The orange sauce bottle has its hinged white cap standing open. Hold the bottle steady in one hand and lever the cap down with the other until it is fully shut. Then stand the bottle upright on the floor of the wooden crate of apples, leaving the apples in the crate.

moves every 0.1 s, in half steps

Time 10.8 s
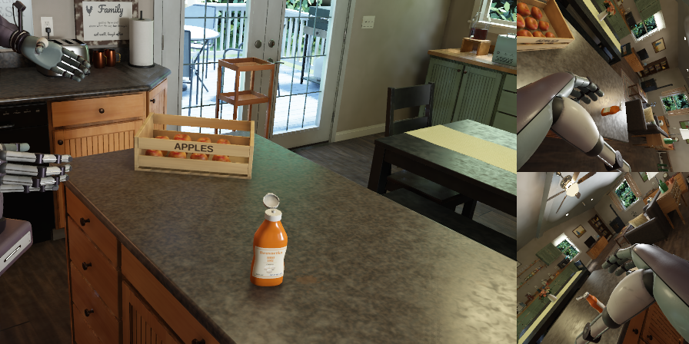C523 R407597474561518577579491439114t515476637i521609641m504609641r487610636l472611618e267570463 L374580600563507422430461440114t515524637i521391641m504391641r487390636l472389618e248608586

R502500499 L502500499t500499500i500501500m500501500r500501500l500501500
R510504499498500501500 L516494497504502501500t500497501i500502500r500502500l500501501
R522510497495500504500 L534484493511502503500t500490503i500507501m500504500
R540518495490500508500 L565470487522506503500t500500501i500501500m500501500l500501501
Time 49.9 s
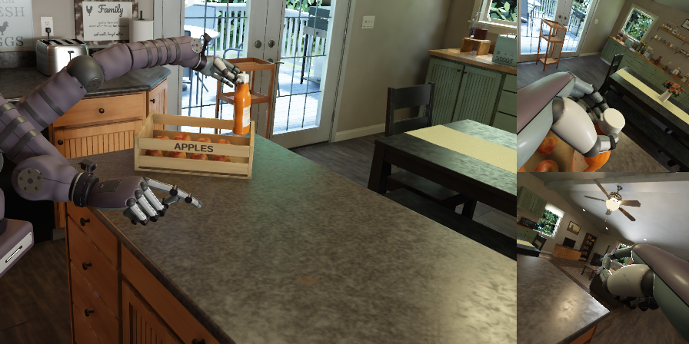C523 R464628474570571510571434476000t535588605i529618640m505532567r491530561l478531556e332563499 L490606700588547500500500400032t515483639i521436641m504437641r488441636l473441621e387589598

L508504601502454499500m500508497r500503499
L508516582502462499500
L504530556499474498500
L501530529499486498500
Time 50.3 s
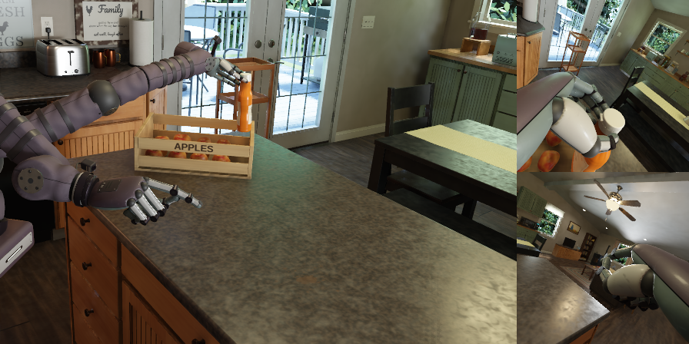C523 R464628474570571510571434476000t535588605i529618640m505532567r491530561l478531556e332562499 L491610714586548517520500402032t515483639i521436641m504437641r488441636l473441621e396606605

L497518511
hold
hold
hold
hold
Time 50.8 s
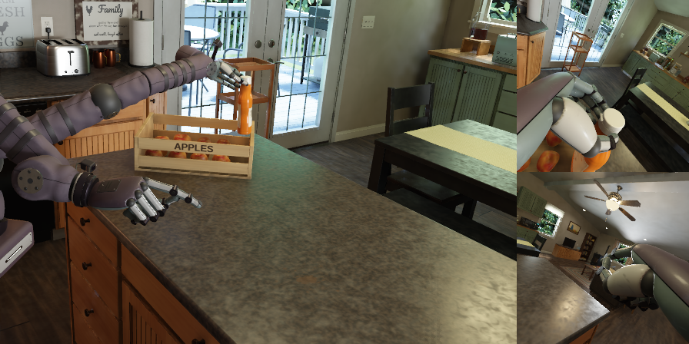C523 R464628474570571510571434476000t535588605i529618640m505532567r491530561l478531556e332562499 L492611715586547519521500402032t515483639i521436641m504437641r488441636l473441621e397609606

hold
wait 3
L491502497503496501500
L487510498504494505500
L487528498504494507500
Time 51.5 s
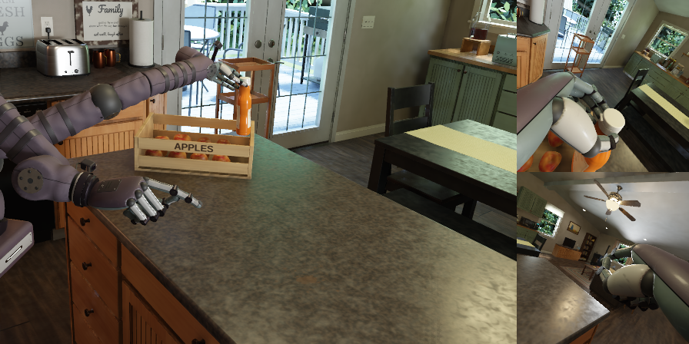C523 R464628474570571510571434476000t535588605i529618640m505532567r491530561l478531556e332562499 L491613715585548520523501403032t515483639i521436641m504437641r488441635l473441621e397609605

L489542497502494506500
L493560498
L495570497
L495574497
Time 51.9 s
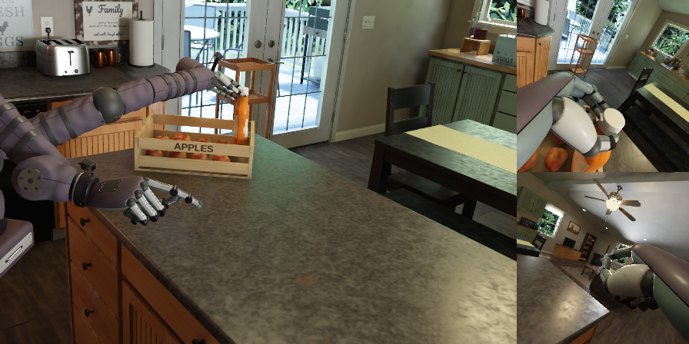C523 R464628474570571510571434476000t535588605i529618640m505532567r491530561l478531556e332562499 L490623716583550523525502403032t515483639i521436641m504437641r488441635l473441621e400610601

L496578495
L496576495
L495572497
L495560497
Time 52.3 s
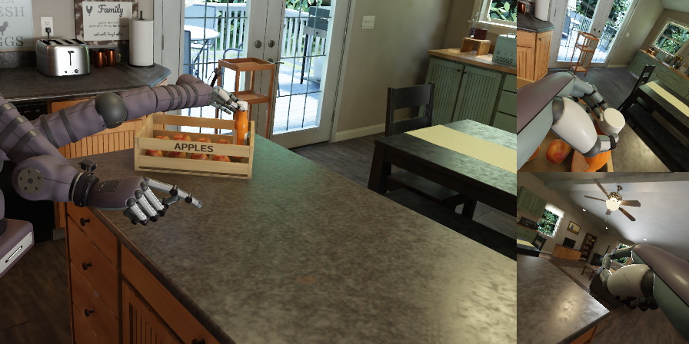C523 R464628474570571510571434476000t535588605i529618640m505532567r491530561l478531556e332562499 L490637715584550523525503403032t515483639i521436641m504437641r488441635l473441621e402613599

L495548497
L497538497i499521492m500507498
L497530497
L495520497
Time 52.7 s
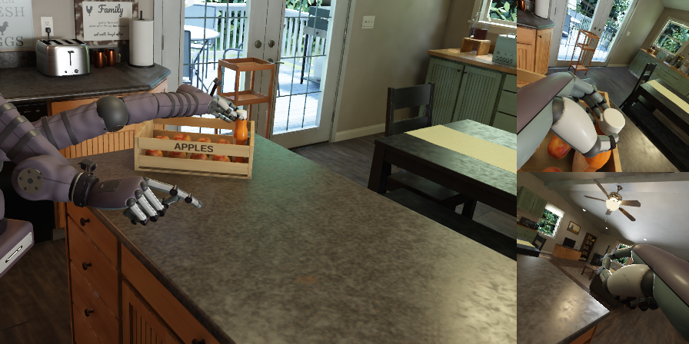C523 R464628474570571510571434476000t535588605i529618640m505532567r491530561l478531556e332562499 L490644715583550523525502403032t515483639i522436641m504437642r488442635l473441621e403615598

hold
hold
hold
hold
L499500498t502478495i498516494m500506498r500501500
